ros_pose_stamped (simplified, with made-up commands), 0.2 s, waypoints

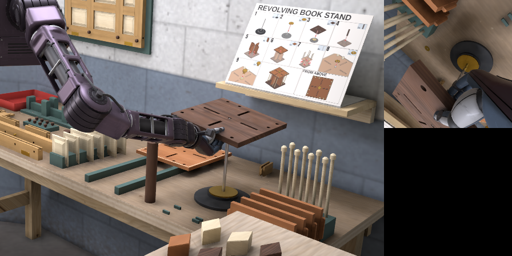R 547 -310 241, 88 38 29, 26 11 -96, 10, tips 16 24 104, 17 48 103, 3 46 103, -10 45 102, -23 52 91. Base. Camera -316 -1619 696, 49 83 -27, 87 -49 6
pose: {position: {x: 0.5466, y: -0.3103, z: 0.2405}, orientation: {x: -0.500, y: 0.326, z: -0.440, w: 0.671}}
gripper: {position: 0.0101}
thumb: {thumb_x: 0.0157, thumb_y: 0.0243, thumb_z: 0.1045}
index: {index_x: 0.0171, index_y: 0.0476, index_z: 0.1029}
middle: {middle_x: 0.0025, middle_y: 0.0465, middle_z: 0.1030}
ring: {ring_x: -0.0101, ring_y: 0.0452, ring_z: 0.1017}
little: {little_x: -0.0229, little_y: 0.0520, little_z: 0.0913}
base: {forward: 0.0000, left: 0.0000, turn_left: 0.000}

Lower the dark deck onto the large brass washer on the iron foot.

pose: {position: {x: 0.5492, y: -0.3088, z: 0.2470}, orientation: {x: -0.500, y: 0.326, z: -0.438, w: 0.672}}
gripper: {position: 0.0000}
thumb: {thumb_x: 0.0164, thumb_y: 0.0525, thumb_z: 0.0933}
index: {index_x: 0.0167, index_y: 0.0354, index_z: 0.0979}
middle: {middle_x: 0.0038, middle_y: 0.0370, middle_z: 0.0978}
ring: {ring_x: -0.0099, ring_y: 0.0432, ring_z: 0.1008}
little: {little_x: -0.0230, little_y: 0.0519, little_z: 0.0913}
